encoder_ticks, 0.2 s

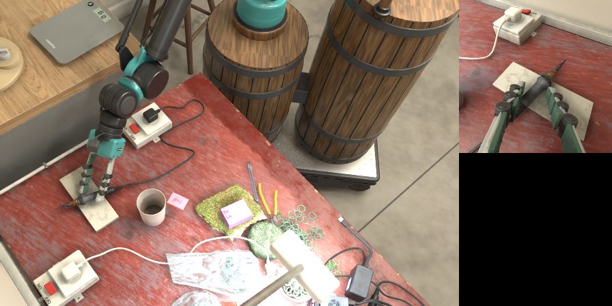R joints -58 44 138 16 45 168, 621 710 39, 21 70 -68, 91 -40 -14, 40. Camera 301 1232 1222, -2 -50 -87, -99 -9 8
1390,2550,3621,2232,2562,3963,40

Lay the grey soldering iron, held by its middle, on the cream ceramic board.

1390,2546,3618,2232,2562,3963,40
